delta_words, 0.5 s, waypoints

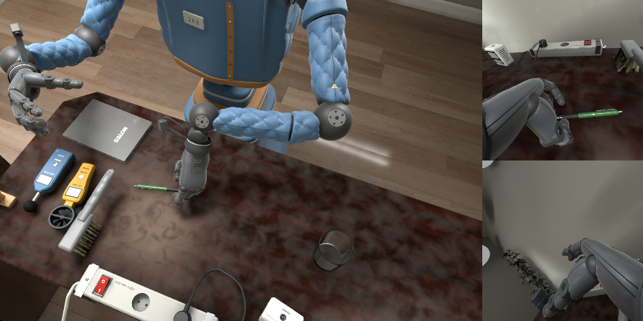R -349 558 455, 95 -4 -31, -31 -24 -92, 96, tips 17 -13 122, 29 106 124, 6 107 125, -18 107 121. L -140 842 398, -42 91 4, -19 -13 97, 16, tips 18 -23 107, 26 -69 109, 6 -44 75, -13 -40 67. Camera 1613, 3 87 50, 100 -3 0

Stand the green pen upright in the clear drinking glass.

R right 0 tipaway 0 L left 11 down 24 tipaway 0 close 1t500500500i500500501m500500500r500500500
